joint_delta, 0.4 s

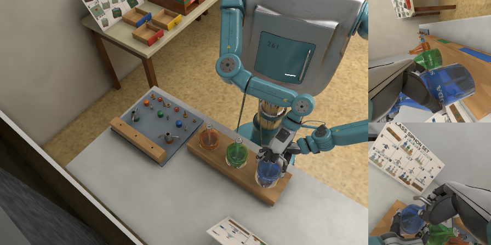R joints 65 -14 -87 74 24 -99 101, 442 119 988, 1 0 -100, 95 -30 1, 24, tips 25 30 123, 23 66 125, 5 72 124. L joints 49 49 -98 101 -56 -11 43, 434 114 884, 80 -17 -57, 21 98 1, 89, tips 14 6 125, 21 -100 126, 4 -96 127. Torso joints 422. Base. Camera 970 132 1896, -46 -35 -82, -50 86 -9

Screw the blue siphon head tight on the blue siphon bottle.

R500498501496500499501485t488518494i499490497m501487496 L502500497500503497499485t506478503i497511502m499509500 B500500500
